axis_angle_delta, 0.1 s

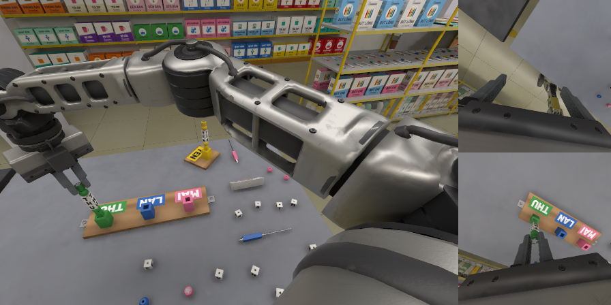R 527 27 169, 0 0 -100, 25 -97 0, 15. L 384 371 202, 0 0 -100, 0 -100 0, 110. Base. Camera 105 -53 500, 59 -48 -65, -63 -78 0

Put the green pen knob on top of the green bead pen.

right position: 0.1 -0.1 -0.2; rotation: 0.00 0.00 -1.00 27.5; gripper: 0.0
left position: 0.1 0.0 0.0
base: 0.0 0.0 0.0
